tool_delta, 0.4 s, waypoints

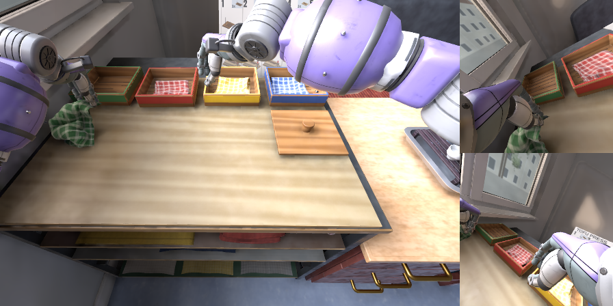R -60 260 473, -34 92 18, -35 -31 89, 20, tips 15 29 124, 21 64 125, 4 64 125, -12 65 122. L -390 337 479, -4 100 8, 36 9 -93, 0, tips 15 -38 125, 21 -50 126, 4 -50 126, -13 -48 122. Base. Head 0 50. Camera 435, 0 77 64, 100 0 0

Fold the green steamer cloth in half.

R500500500500500500499t500500500i500500500m500499500r500499500 L501500497500500500500t506454473i497526486m501514492r500500500 B500500500 E500500
